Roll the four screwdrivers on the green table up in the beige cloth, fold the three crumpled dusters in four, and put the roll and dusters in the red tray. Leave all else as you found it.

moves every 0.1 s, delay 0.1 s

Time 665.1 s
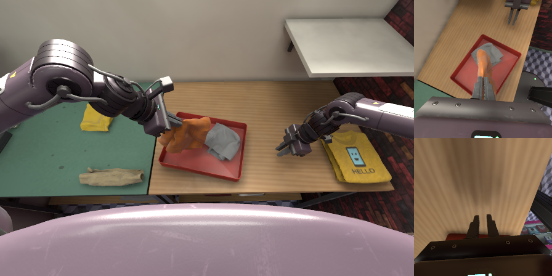C560 R574657325469595498501498400016e625550270 L479605325544584530531517407003e382561276 E500560

hold
hold
hold
hold
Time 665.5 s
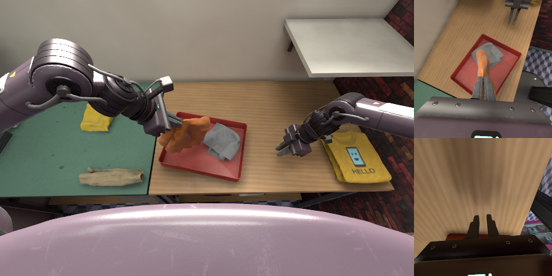C560 R574657325469595498501498400016e625550270 L479605325544584530531517407003e382561276 E500560

hold
hold
hold
hold
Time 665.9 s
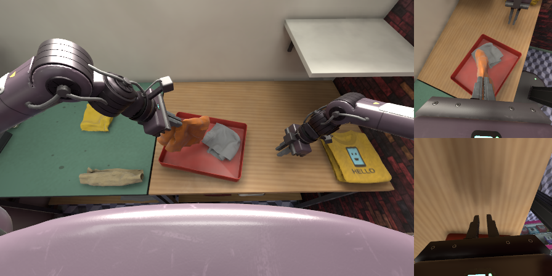C560 R574657325469595498501498400016e625550270 L479605325544584530531517407003e382561276 E500560

hold
hold
hold
hold
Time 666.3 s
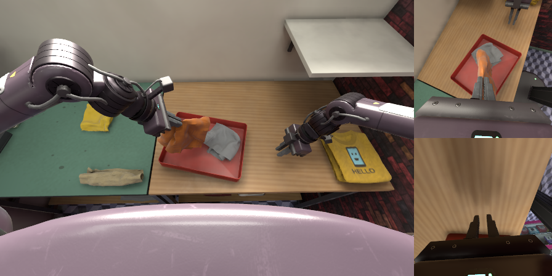C560 R574657325469595498501498400016e625550270 L479605325544584530531517407003e382561276 E500560

hold
hold
L500500498
L503504493500501500500
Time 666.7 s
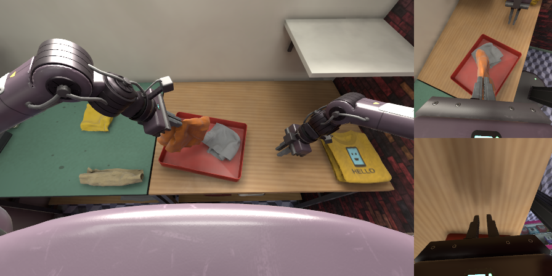C560 R574657325469595498501498400016e625550270 L479605325544584530531517407003e382561276 E500560

L506509488500503500500
L509516484500506500500
L510522482500508500500
L509526486500509500500
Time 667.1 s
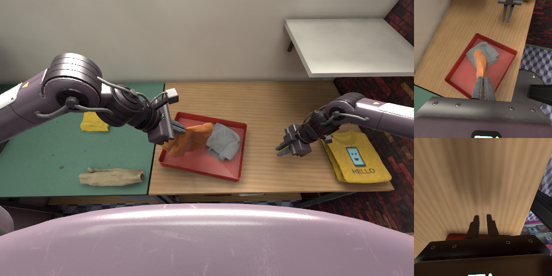C560 R574657325469595498501498400016e625550270 L482610320546585527525517405003e382563276 E500560

L506528493500509500500
L502527505499506499500
L498524515498503499500
L496519522
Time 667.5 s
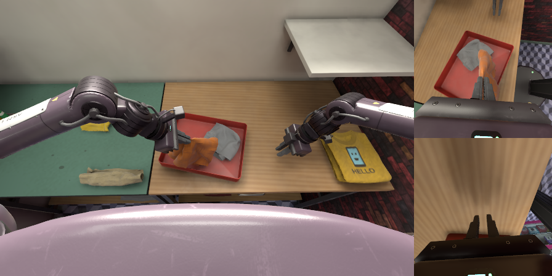C560 R574657325469595498501498400016e625550270 L484623320549585521515516402003e383568274 E500560

L495515526498500500500
L495513527
L496513527498500499500
L496515525497500499500
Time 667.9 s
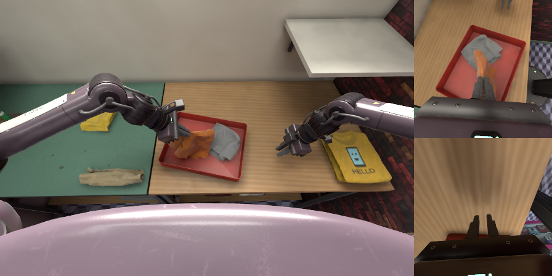C560 R574657325469595498501498400016e625550270 L482630332549585518514513402003e386571277 E500560

L496518523498500500500
L496520522498500500500
L496521521498500500500
L496521521498500500500
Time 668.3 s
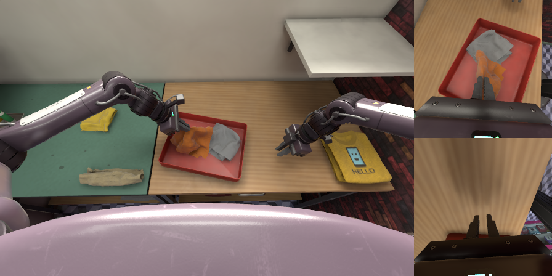C560 R574657325469595498501498400016e625550270 L481639343550585515514508401003e391574282 E500560

L496522520498500500500
L497523520498500499500
L497523520498500499500
L496523519498500500500
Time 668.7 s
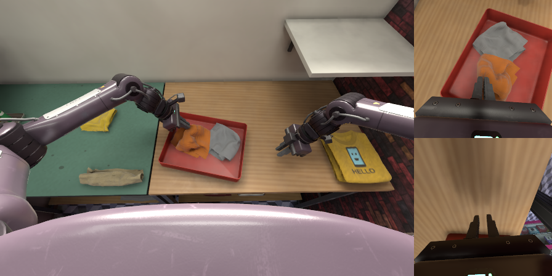C560 R574657325469595498501498400016e625550270 L480649352551585511514505401003e397577287 E500560

L496522520498499500500
L497522520498499500500
L497521519498500500500
L497516514
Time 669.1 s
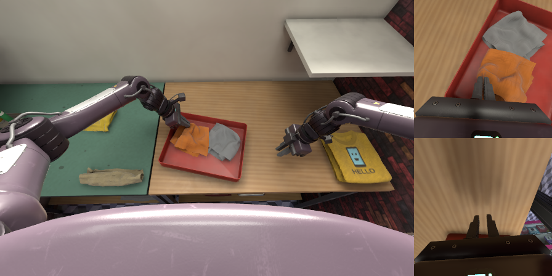C560 R574657325469595498501498400016e625550270 L478660361551586508515501401003e406579292 E500560

L498509508
L498503503500500500500
hold
L499499498
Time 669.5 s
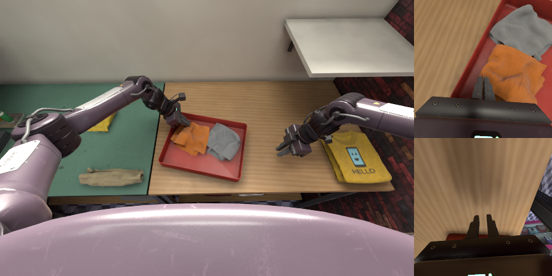C560 R574657325469595498501498400016e625550270 L477664365551586508515500401003e411580296 E500560

hold
L499500499500500500515
hold
L500499498
hold
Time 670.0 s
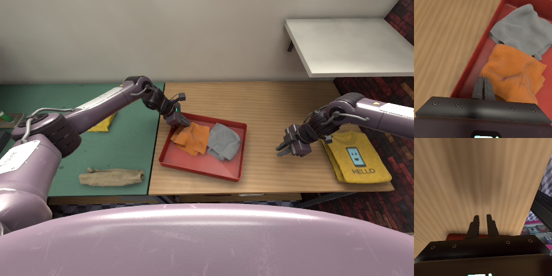C560 R574657325469595498501498400016e625550270 L477664365551586508515500401008e411580296 E500560

hold
hold
L497494499
L494488499
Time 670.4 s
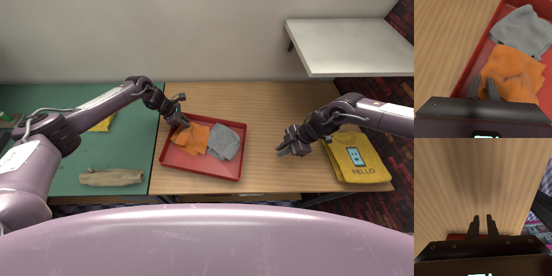C560 R574657325469595498501498400016e625550270 L477664365551586508515500401018e411580296 E500560

L492482498
L491479496500501500500
L491478492500503500500
L493479488500504500500
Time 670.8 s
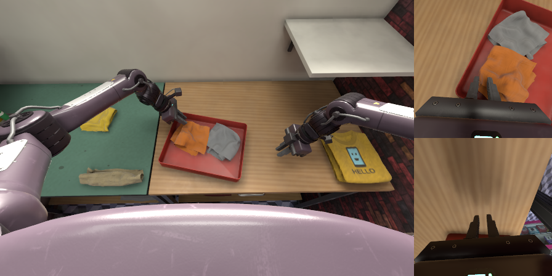C560 R574657325469595498501498400016e625550270 L474656364551586507514500401018e407577295 E500560

L494481484500504501500
L494484481500504501500
L496486479499504500500
L497488479499503500500
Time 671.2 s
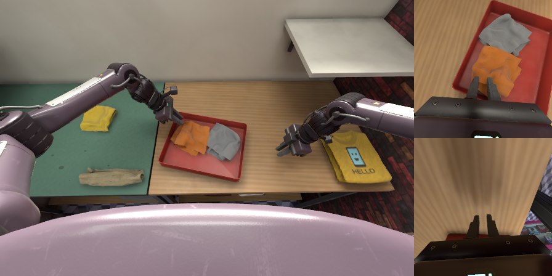C560 R574657325469595498501498400016e625550270 L472648357550586504507501400018e401573292 E500560

L498492483500502500500
L499495489500502500500
L499498494
hold
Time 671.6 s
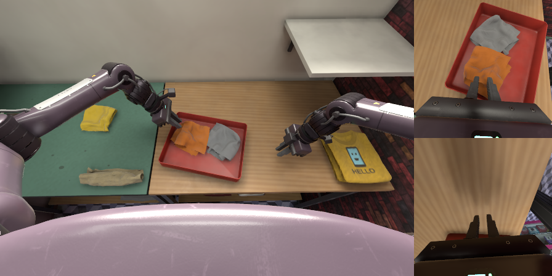C560 R574657325469595498501498400016e625550270 L471645351550587502504500400018e396572288 E500560

hold
L500499499
hold
hold
L500499499
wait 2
R492493499500501501497 L500499499500500500497
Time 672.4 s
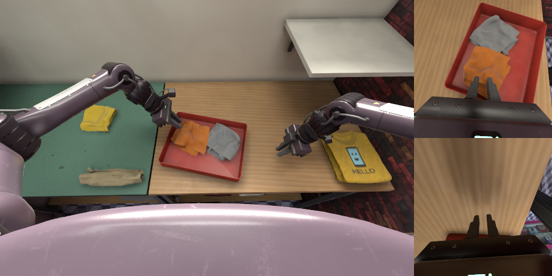C560 R574657325469595498501498400016e625550270 L471645351550587502504500400018e396572288 E500560

R483485500500501502500 L501500498
R474478500501502503500 L501500497500501499500
R467475500501503504500 L502501497500502499500
R463475500500503504497 L502501497500502499500
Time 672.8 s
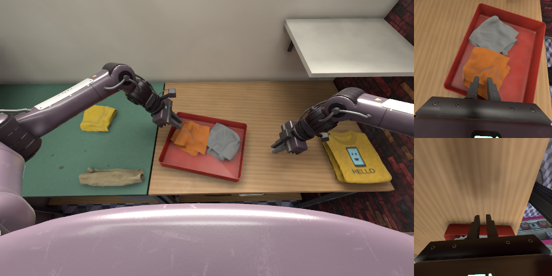C560 R566650325465594500498499400013e625549269 L472645351551586501503500400016e396572288 E500560

R461478501500503505500 L502501497500502499497
R460484501501503505497 L502502498500502499500
R458489501501503505500e492499518 L502502498500502499497
R457495501500503505497 L502501497500502500500
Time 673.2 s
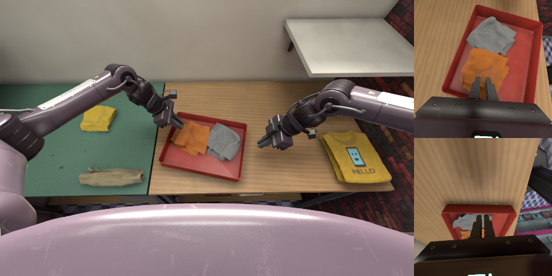C560 R551642326460592502494499400005e624549272 L473646350552586500500500400012e397573289 E500560

R456499500500503505500 L502501497501502500497
R457501499501502504500 L503500498501502499500
R457502500501502504500 L502500497
R457503500501503504500e481507524 L502500498500501499500
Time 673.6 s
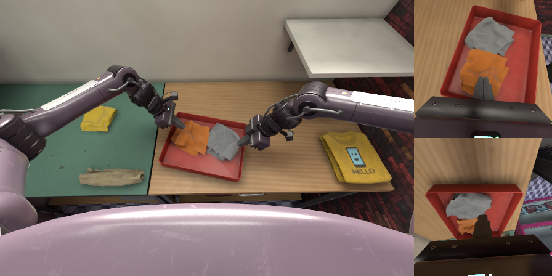C560 R529642326453588504490499401000e618551281 L475647349552585498497500400000e398573289 E500560

R457504500501503504500 L502501498
R457505500501502504500 L502500498500502499500
R458506499501503505500 L503500497
R458507500501503505500 L504501497500502500500
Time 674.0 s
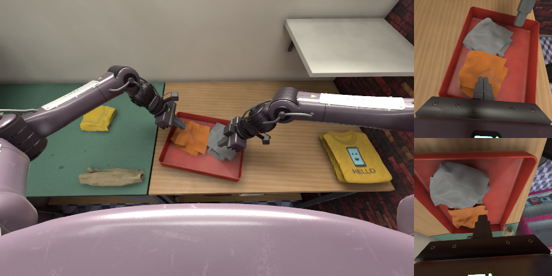C560 R510644326448585507486499401000e610554291 L476647349554584497495500400000e399574289 E500560

R459509500501502504500e473515519 L504502496500502500500
R460511501501502504500e471515518 L505503495500502499500
R462516502500503503500e471516516 L506505493500502499500
R468524504500502502500 L508508489500503499500
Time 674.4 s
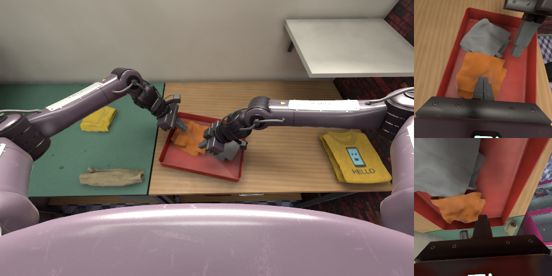C560 R491649327443582509482498402000e599562298 L478649347554584495492500400000e400574290 E500560

R475528505 L510510486500504498500
R484523503 L509508488
R491514502 L506504492500501499500
R497506501 L503501495500501500500
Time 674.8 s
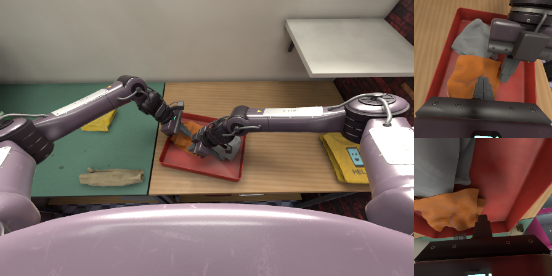C560 R481660329442581510481498402000e587570302 L482652343556583493487500401000e400577289 E500560

hold
hold
hold
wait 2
R502499499
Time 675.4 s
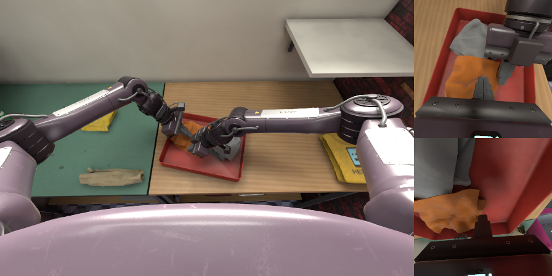C560 R480661329442581510481498402000e586571303 L482653342556583493487500401000e400577289 E500560

hold
hold
R501499499
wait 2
R500502499 L502503499
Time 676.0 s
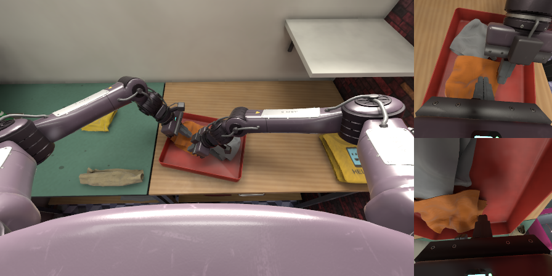C560 R481661329442581510481498402000e586571303 L482653342556583493487500401000e400577289 E500560

R500506499 L504506498500501500500
R500509500 L505509497500502501500
R500509500 L505510498
R500507499 L505511499501501501500
